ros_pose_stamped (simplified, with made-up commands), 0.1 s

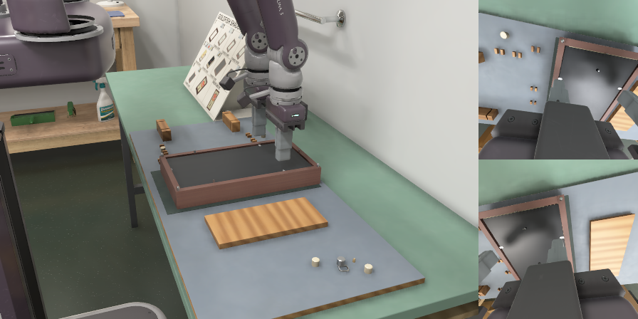R 477 -136 90, 0 1 -100, 1 -100 -1, 0. L 476 7 91, 0 0 -100, 0 -100 0, 0. Base. Camera 83 -977 524, 30 85 -44, 94 -33 0
right_pose: {position: {x: 0.4766, y: -0.1360, z: 0.0898}, orientation: {x: -1.000, y: -0.005, z: -0.002, w: 0.003}}
right_gripper: {position: 0.0000}
left_pose: {position: {x: 0.4760, y: 0.0067, z: 0.0911}, orientation: {x: 1.000, y: 0.001, z: 0.002, w: 0.001}}
left_gripper: {position: 0.0000}
base: {forward: 0.0000, left: 0.0000, turn_left: 0.000}

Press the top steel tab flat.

right_pose: {position: {x: 0.4899, y: -0.1219, z: 0.0908}, orientation: {x: -1.000, y: -0.005, z: -0.001, w: 0.003}}
left_pose: {position: {x: 0.4761, y: 0.0529, z: 0.1003}, orientation: {x: 1.000, y: 0.005, z: 0.002, w: 0.001}}
base: {forward: -0.0001, left: -0.0002, turn_left: 0.000}
